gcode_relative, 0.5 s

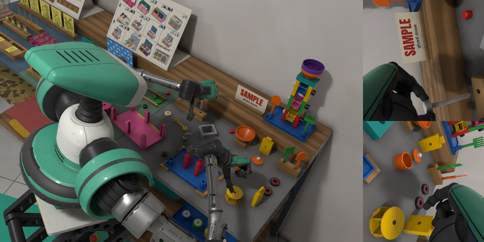R 511 -218 95, 16 -46 -88, 93 36 -2, 46, tips 15 5 124, 15 89 125, 6 43 74, -10 40 66, -22 39 60. L 623 197 140, 30 71 -63, -92 40 0, 9, tips 15 -29 124, 15 -61 126, 6 -45 63, -10 -42 56, -22 -42 51. Base. Camera -131 -755 1079, 42 61 -67, 87 -49 10

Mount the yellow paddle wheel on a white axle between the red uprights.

T1 G91 G1 X0.1 Y2.1 Z-6.9 A-0.8 B-0.2 C-0.4 S45.6
T2 G91 G1 X-0.6 Y-0.2 Z0.1 A0.0 B0.0 C0.0 S0.0
